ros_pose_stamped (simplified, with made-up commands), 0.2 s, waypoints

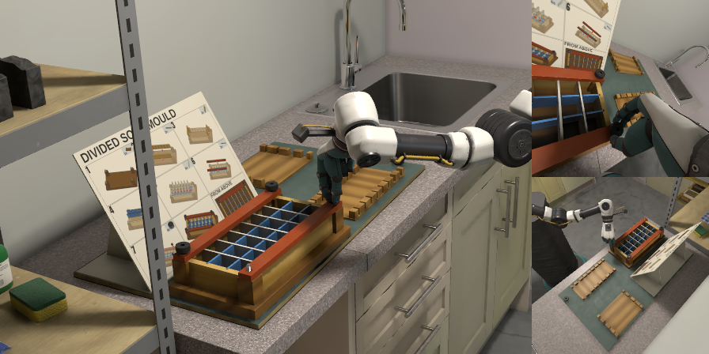R 572 -323 114, 1 0 -100, -10 -99 0, 20, tips 15 26 124, 24 61 126, 6 61 125, -10 41 61, -21 40 55. Base. Camera 1198 1100 815, -30 -87 -39, -94 35 -6
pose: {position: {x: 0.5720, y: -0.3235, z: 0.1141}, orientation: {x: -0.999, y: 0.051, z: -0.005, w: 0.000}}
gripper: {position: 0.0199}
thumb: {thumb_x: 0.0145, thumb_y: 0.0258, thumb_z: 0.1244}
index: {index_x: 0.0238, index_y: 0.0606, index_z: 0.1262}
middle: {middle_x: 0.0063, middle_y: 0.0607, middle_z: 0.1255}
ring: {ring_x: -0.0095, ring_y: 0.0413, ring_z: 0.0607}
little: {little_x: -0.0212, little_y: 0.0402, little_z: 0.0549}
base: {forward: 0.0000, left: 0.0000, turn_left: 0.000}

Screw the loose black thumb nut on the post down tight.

pose: {position: {x: 0.5717, y: -0.3233, z: 0.1142}, orientation: {x: -0.976, y: 0.216, z: -0.001, w: -0.003}}
gripper: {position: 0.0050}
thumb: {thumb_x: 0.0165, thumb_y: 0.0298, thumb_z: 0.1234}
index: {index_x: 0.0237, index_y: 0.0586, index_z: 0.1252}
middle: {middle_x: 0.0063, middle_y: 0.0597, middle_z: 0.1245}
ring: {ring_x: -0.0096, ring_y: 0.0414, ring_z: 0.0605}
little: {little_x: -0.0210, little_y: 0.0402, little_z: 0.0548}
base: {forward: 0.0001, left: 0.0001, turn_left: 0.000}
